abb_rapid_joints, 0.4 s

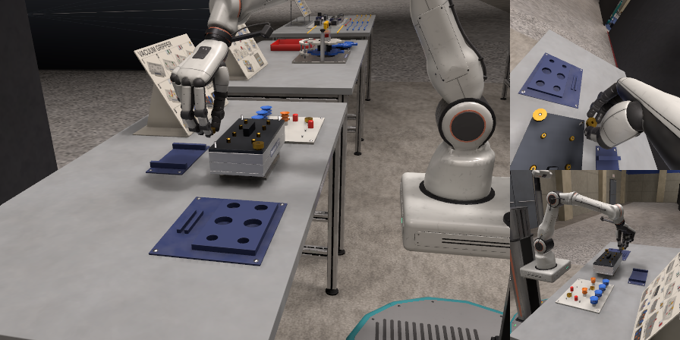R joints 1 16 89 16 78 -105, 633 126 134, 0 0 -100, 36 93 0, 17, tips 22 46 177, 34 85 178, 9 83 178, -15 61 80, -31 59 72. Torso joints 374. Base. Camera 252 1203 468, 23 -90 -37, -97 -23 -4
MoveAbsJ [0.7,16.5,88.5,16.3,77.8,-105.1], vmax, fine, tool0;
g_MoveTo 17.1;
Set_thumb [21.6,45.9,176.9];
Set_index [33.7,85.5,177.7];
Set_middle [8.6,83.2,177.6];
Set_ring [-14.8,60.7,79.7];
Set_little [-31.2,59.2,72.2];
Set_torso [373.9];
Set_base [0.0,0.0,0.0];

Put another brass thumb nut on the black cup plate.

MoveAbsJ [0.4,16.1,89.5,16.1,78.2,-104.5], vmax, fine, tool0;
g_MoveTo 2.6;
Set_thumb [20.6,54.9,174.9];
Set_index [32.7,80.3,176.8];
Set_middle [8.5,79.4,176.1];
Set_ring [-14.7,60.5,79.8];
Set_little [-30.5,59.1,72.1];
Set_base [-0.2,0.0,0.0];
